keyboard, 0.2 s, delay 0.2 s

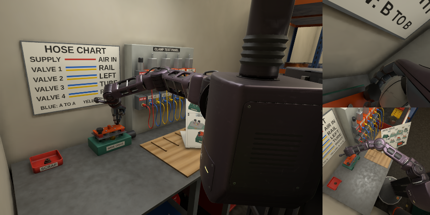R -226 372 922, 0 100 0, 14 0 99, 33, tips 12 16 104, 21 60 106, 5 62 105, -8 34 49, -18 33 44. Base. Camera 497, 1 30 95, 100 -4 0

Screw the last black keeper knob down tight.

> d1 q22 z5 ring 0 -1 0 little 0 0 1
